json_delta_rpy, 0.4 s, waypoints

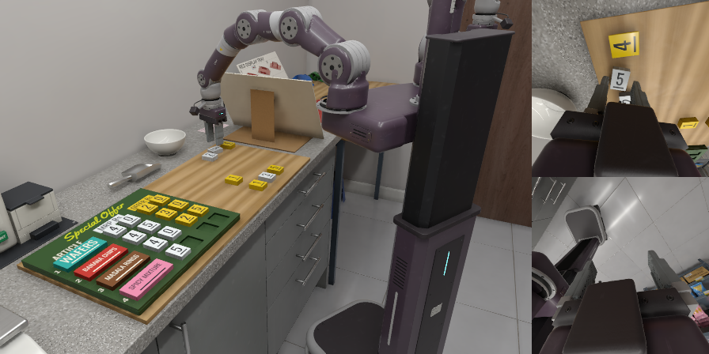R 97 -431 1223, 0 0 -100, 0 -100 0, 94. L 547 337 971, -1 -1 -100, -97 -23 1, 41. Base. Camera -715 901 1493, 76 -47 -44, -53 -85 -2

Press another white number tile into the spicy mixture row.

{"right": {"position": {"x": 0.1, "y": 0.0, "z": 0.0}}, "left": {"position": {"x": -0.6, "y": 2.4, "z": -27.4}}, "base": {"forward": -0.4, "left": 0.2, "turn_left": 0.0}}
